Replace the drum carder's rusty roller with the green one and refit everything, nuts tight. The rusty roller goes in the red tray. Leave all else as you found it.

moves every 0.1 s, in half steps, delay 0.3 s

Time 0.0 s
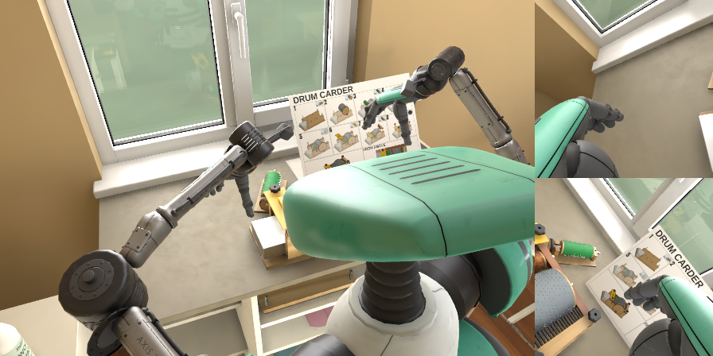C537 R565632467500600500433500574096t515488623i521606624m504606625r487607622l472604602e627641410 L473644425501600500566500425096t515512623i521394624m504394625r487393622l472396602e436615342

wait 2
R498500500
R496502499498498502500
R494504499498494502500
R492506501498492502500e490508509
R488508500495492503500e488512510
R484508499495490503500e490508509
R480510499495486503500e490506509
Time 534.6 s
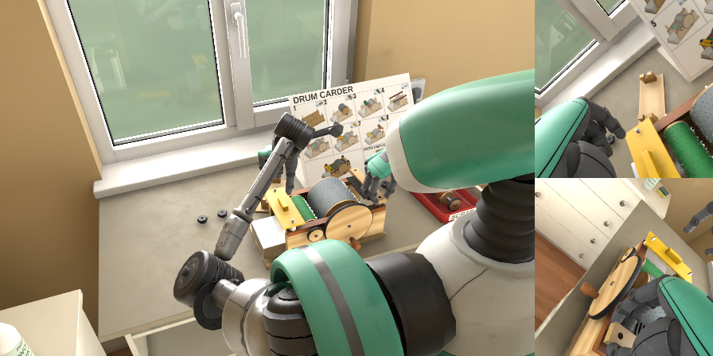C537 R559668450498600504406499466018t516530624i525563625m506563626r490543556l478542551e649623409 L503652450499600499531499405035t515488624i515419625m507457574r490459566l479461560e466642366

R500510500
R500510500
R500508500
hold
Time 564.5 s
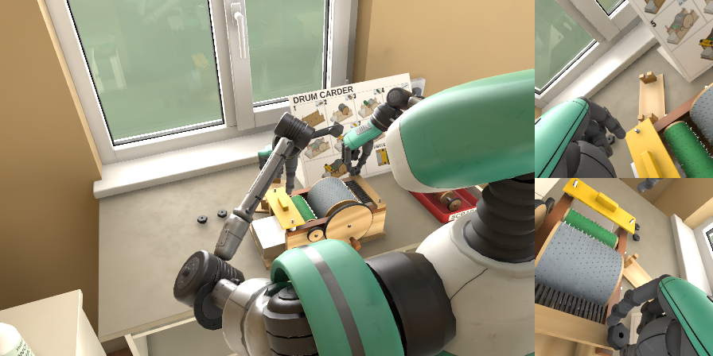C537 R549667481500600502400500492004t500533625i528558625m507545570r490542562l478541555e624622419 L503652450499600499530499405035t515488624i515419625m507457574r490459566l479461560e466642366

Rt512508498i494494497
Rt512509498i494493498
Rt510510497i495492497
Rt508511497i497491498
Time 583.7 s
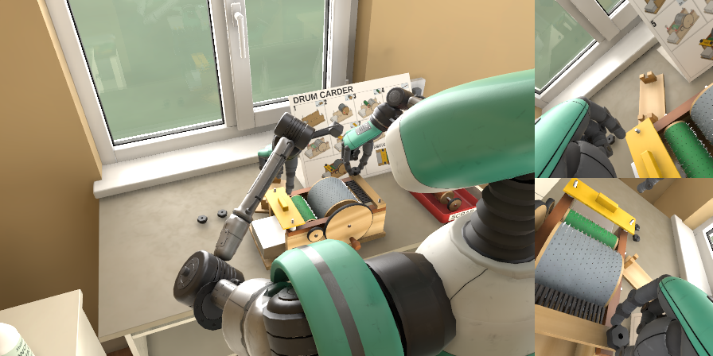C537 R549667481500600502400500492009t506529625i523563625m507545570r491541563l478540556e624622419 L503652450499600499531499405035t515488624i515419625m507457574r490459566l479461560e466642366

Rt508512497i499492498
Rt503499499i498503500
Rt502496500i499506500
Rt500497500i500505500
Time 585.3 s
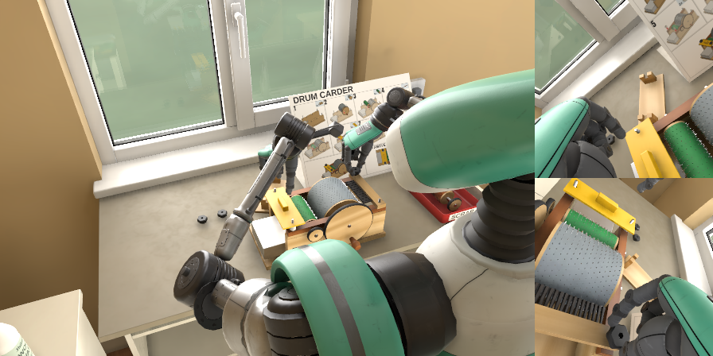C537 R549667481500600502400500492004t500533625i528559625m507545570r491541563l478540556e624622419 L503652450499600499530499405035t515488624i515419625m507457574r490459566l479461560e466642366

Rt512508498i493495498
Rt512510497i494494497
Rt511511497i495493497
Ri498492498
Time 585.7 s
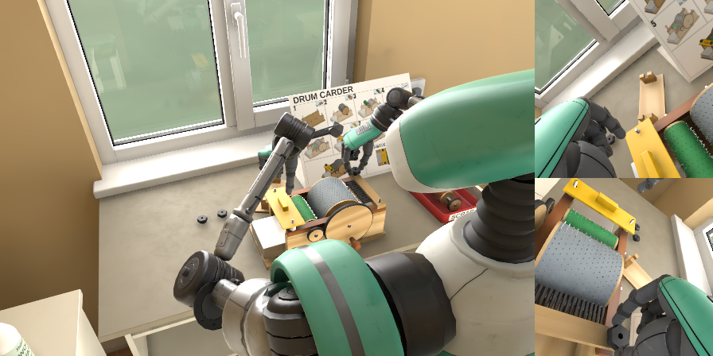C537 R549667481500600502400500492010t507529625i521563626m507545570r491541563l478540556e624622419 L503652450499600499531499405035t515488624i515419625m507457574r490459566l479461560e466642366

Rt504500500i498502501
Rt503497500i499505501
Rt502496500i499505500
Rt496498499i503503499
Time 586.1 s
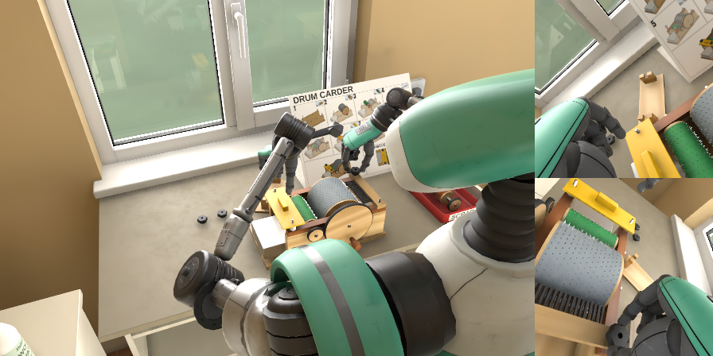C537 R549667481500600502400500492013t514528625i515566626m507545570r491541563l478540556e624622419 L503652451499600499531499405035t515488624i515419625m507457574r490459566l479461560e466642366

Rt488502499i510499499
Rt483506500i515495500
Rt486508500i514493500
Rt494509500i506492500
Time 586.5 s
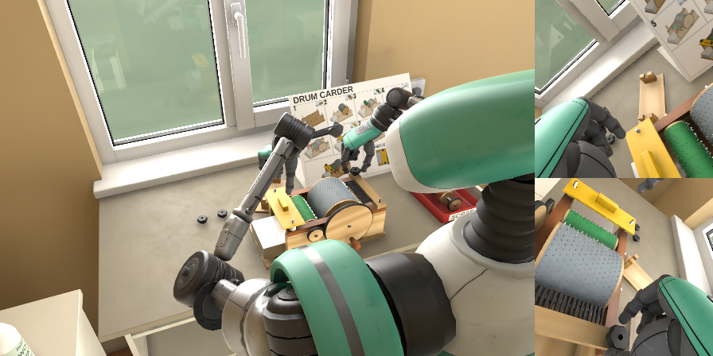C537 R549667481500600502400500492017t511525625i519570625m507545570r491541563l478540556e624622419 L502652450499600499531499405035t515488624i515419625m507457574r490459566l479461560e466642366

Rt503510500i498491499
Rt508511500i494489498
Rt510508500i495492498
Ri496494498
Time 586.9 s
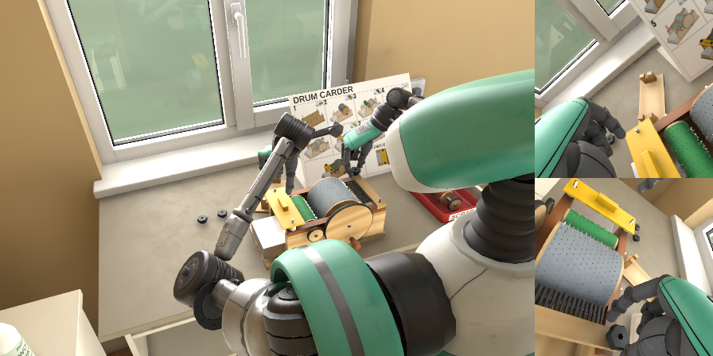C537 R549667481500600502400500492004t498533625i531560625m507545570r491541563l478540556e624622419 L503652450499600499531499405035t515488624i515419625m507457574r490459566l479461560e466642366

Rt509506500i495495498
Rt510506499i494496498
Rt512507498i494496497
Rt512508498i493495497
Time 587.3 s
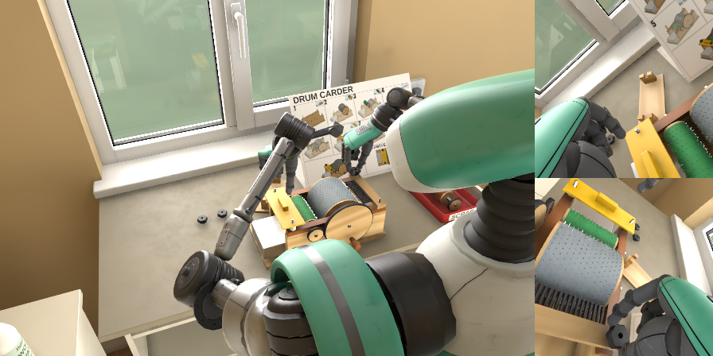C537 R549667481500600502400500492004t501533625i528559626m507545570r491541563l478540556e624622419 L503652450499600499531499405035t515488624i515419625m507457574r490459566l479461560e466642366

Rt512509498i493494498
Rt511510497i494493498
Rt510511497
Rt505501499i498501500
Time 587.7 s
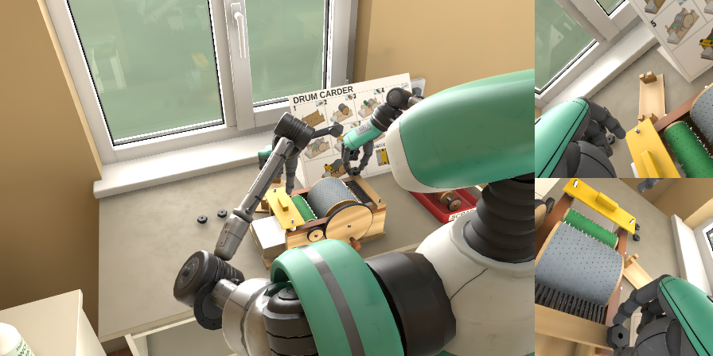C537 R549667481500600502400500492011t508528626i519564625m507545570r491541563l478540556e624622419 L503652451499600499531499405035t515488624i515419625m507457574r490459566l479461560e466642366

Rt503498500i499504500
Rt502497500i499505500
Rt499498500i501504500
Rt492500500i508501500
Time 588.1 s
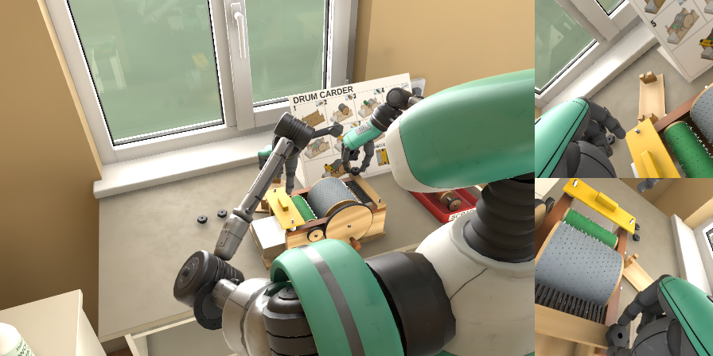C537 R549667481500600502400500492015t515526625i515567626m507545570r491541563l478540556e624622419 L503652450499600499531499405035t515488624i515419625m507457574r490459566l479461560e466642366

Rt485504500i514496500
Rt484508499i515493500
Rt491509499i509492500
Rt500509499i501492499
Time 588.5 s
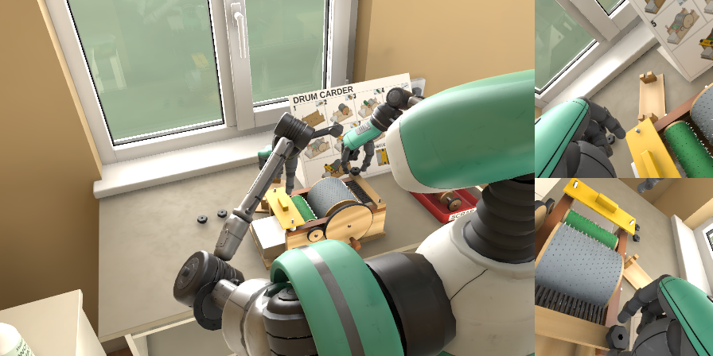C537 R549667481500600502400500492016t507525626i523569626m507545570r491541563l478540556e624622419 L502652450499600499531499405035t515488624i515419625m507457574r490459566l479461560e466642366

Rt506510500i495490498
Rt509511500i494490498
Rt509507500i495494498
Rt510507500
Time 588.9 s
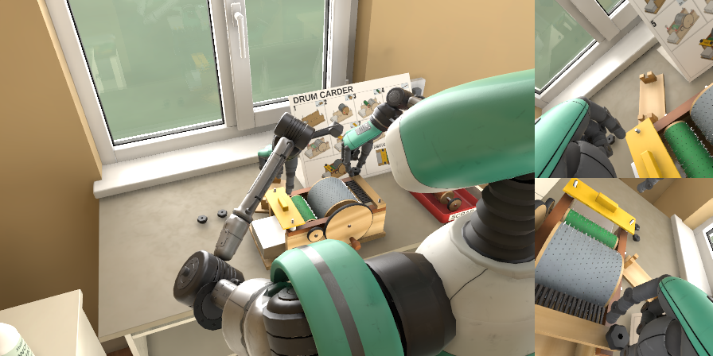C537 R549667481500600502400500492003t499534625i530559625m507545570r491541563l478540556e624622419 L503652450499600499530499405035t515488624i515419625m507457574r490459566l479461560e466642366

Rt510506499i495495497
Rt511506499i494495498
Rt512507498i493495498
Rt512508498i493495498
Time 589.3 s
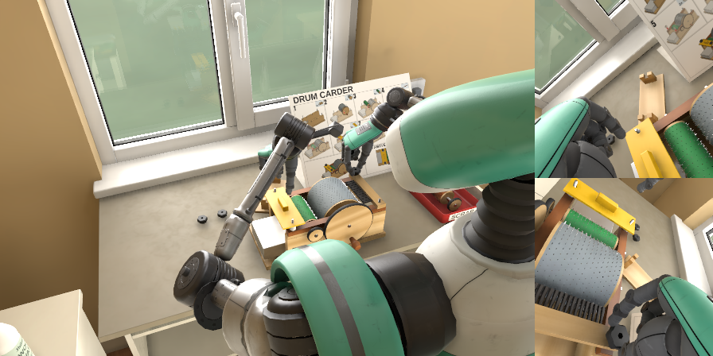C537 R549667481500600502400500492005t502532625i527560625m507545570r491541563l478540556e624622419 L503652450499600499531499405035t515488624i515419625m507457574r490459566l479461560e466642366

Rt512510497i494494497
Rt511511497i496492497
Ri498492498
Rt504500500i498503501
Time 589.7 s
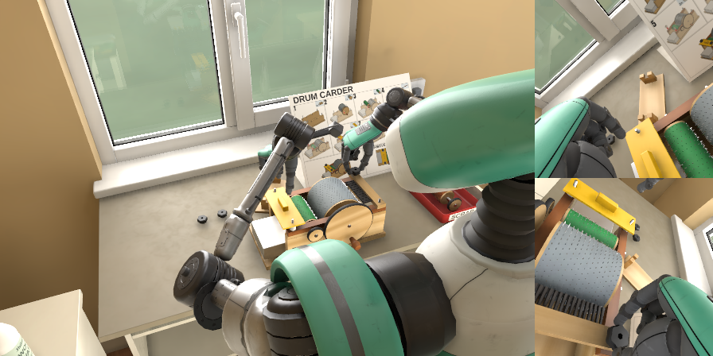C537 R549667481500600502400500492012t511528625i517565625m507545570r491541563l478540556e624622419 L503652450499600499531499405035t515488624i515419625m507457574r490459566l479461560e466642366

Rt503496500i499505500
Rt501496500i499505500
Rt495498500i505503500
Rt487503500i512498500
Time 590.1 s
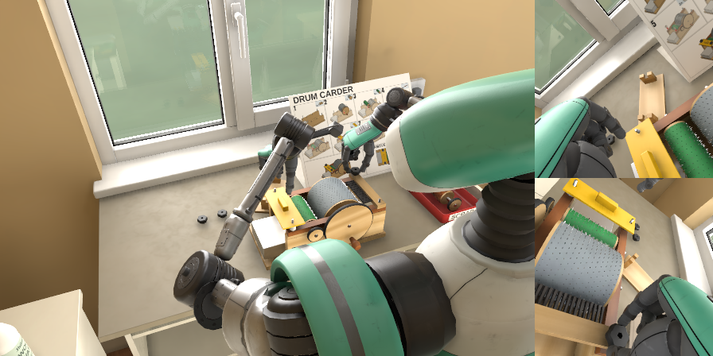C537 R549667481500600502400500492015t515526625i515568626m507545570r491541563l478540556e624622419 L503652450499600499531499405035t515488624i515419625m507457574r490459566l479461560e466642366

Rt483507500i515494500
Rt487509499i511492499
Rt496509499i504492499
Rt504510500i497491499
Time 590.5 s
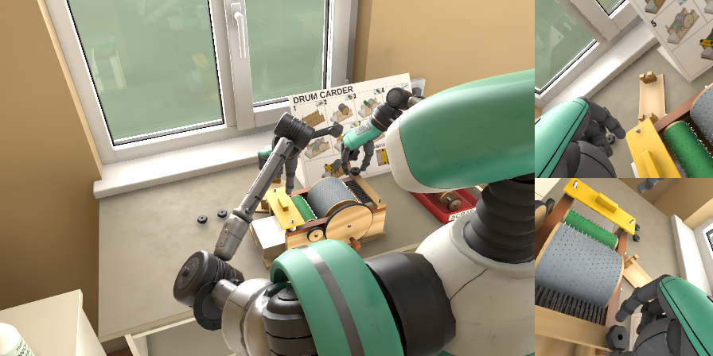C537 R549667481500600502400500492014t503527626i526568626m507545570r491541563l478540556e624622419 L502652450499600499531499405035t515488624i515419625m507457574r490459566l479461560e466642366

Rt508511500i494490498
Rt510507500
Ri496494498
Rt510506500i496495498
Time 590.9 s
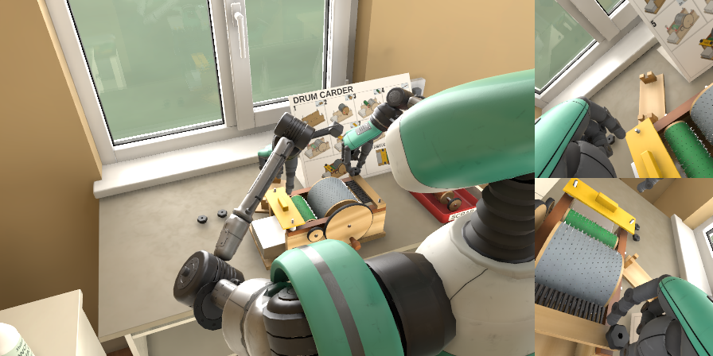C537 R549667481500600502400500492003t499534625i529559625m507545570r491541563l478540556e624622419 L503652450499600499530499405035t515488624i515419625m507457574r490459566l479461560e466642366

Rt511507499i495495498
Rt512507498i494495497
Rt512508498i493495498
Rt513509497i493494497
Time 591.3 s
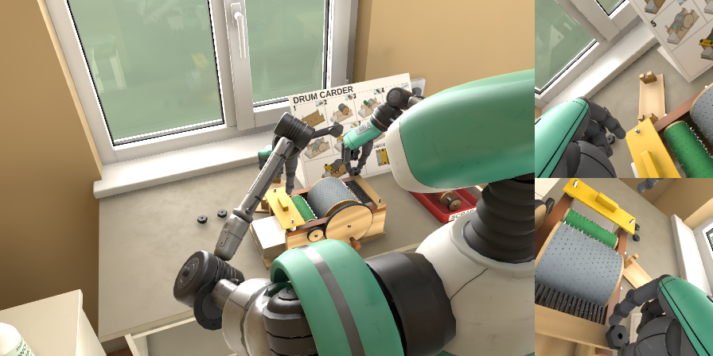C537 R549667481500600502400500492006t502532625i526561626m507545570r491541563l478540556e624622419 L503652450499600499531499405035t515488624i515419625m507457574r490459566l479461560e466642366

Rt512510498i494493498
Rt510511497
Rt505501499i498502500
Rt503498499i499504500
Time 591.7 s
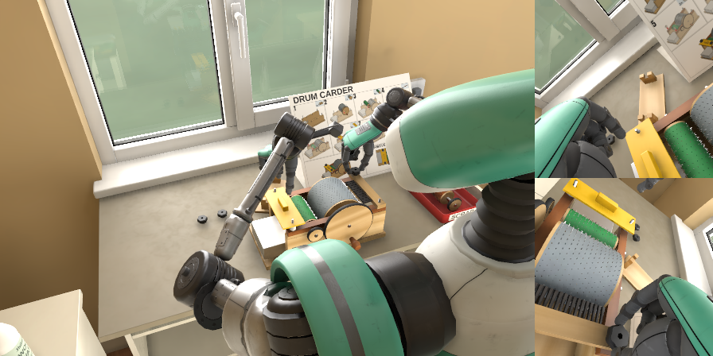C537 R549667481500600502400500492012t511528625i517565625m507545570r491541563l478540556e624622419 L503652451499600499531499405035t515488624i515419625m507457574r490459566l479461560e466642366

Rt502496500i499505500
Rt498498500i502504500
Rt490501500i509500500
Rt484505500i514495500
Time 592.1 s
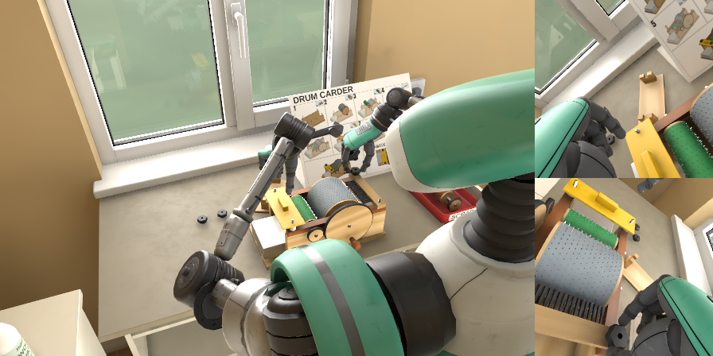C537 R549667481500600502400500492016t515525625i515569626m507545570r491541563l478540556e624622419 L503652450499600499531499405035t515488624i515419625m507457574r490459566l479461560e466642366

Rt485508500i515492500
Rt492509499i507492499
Rt502510500i500491499
Rt507511500i494490498
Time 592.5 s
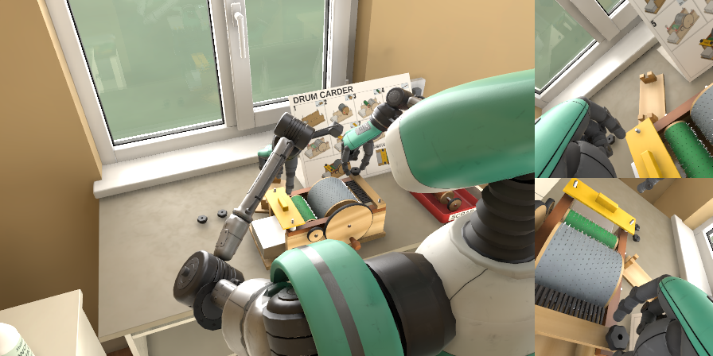C537 R549667481500600502400500492012t500528625i529566626m507545570r491541563l478540556e624622419 L502652450499600499531499405035t515488624i515419625m507457574r490459566l479461560e466642366

Rt508511500i494491498
Rt509507500i496494498
hold
Rt509506500i496495498
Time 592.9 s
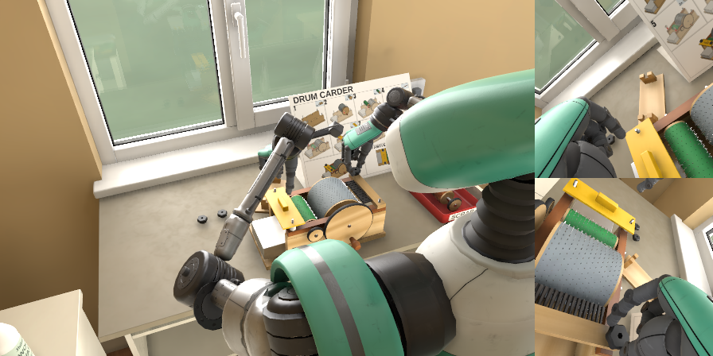C537 R549667481500600502400500492003t499534625i528559625m507545570r491541563l478540556e624622419 L503652450499600499530499405035t515488624i515419625m507457574r490459566l479461560e466642366

Rt509506500
Rt510507499i496495498
Rt510507499i496495498
Rt510507499
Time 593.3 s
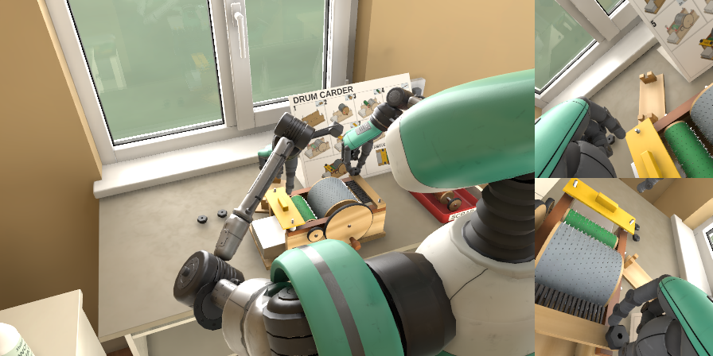C537 R549667481500600502400500492004t501533625i527560625m507545570r491541563l478540556e624622419 L503652450499600499531499405035t515488624i515419625m507457574r490459566l479461560e466642366

hold
Rt509508499i497494498
Rt501499500i501504500
Rt500497500i503506500
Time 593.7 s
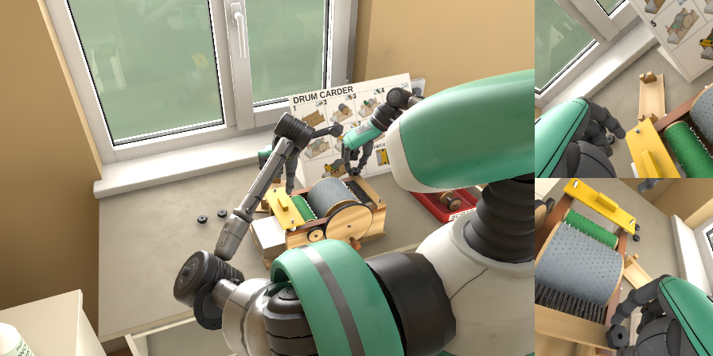C537 R549667481500600502400500492007t503531625i524562626m507545570r491541563l478540556e624622419 L503652450499600499531499405035t515488624i515419625m507457574r490459566l479461560e466642366

Rt499498500
Rt497500500i504501500
Rt495503500i504497500
Rt495504500i505496500
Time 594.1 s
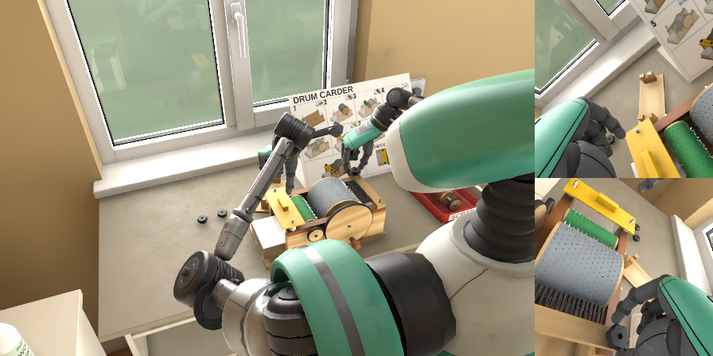C537 R549667481500600502400500492012t502528625i526567626m507545570r491541563l478540556e624622419 L503652450499600499531499405035t515488624i515419625m507457574r490459566l479461560e466642366

Rt498505500i503495500
Rt502506499i499494499
Rt507509500i495491498
Rt509510500i494490498
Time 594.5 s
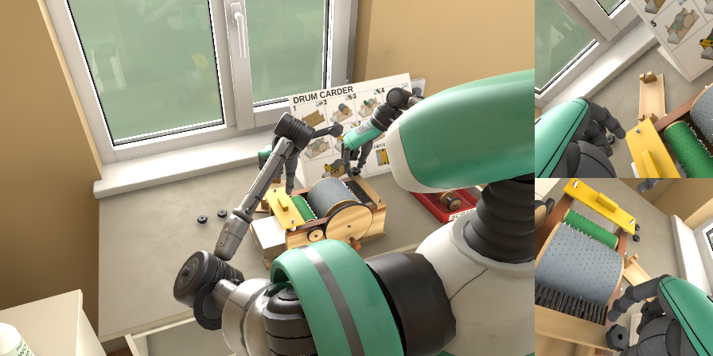C537 R549667481500600502400500492006t497532625i532562626m507545570r491541563l478540556e624622419 L503652450499600499531499405035t515488624i515419625m507457574r490459566l479461560e466642366

Rt510507501i496494499
hold
Rt509506500
Ri497495498
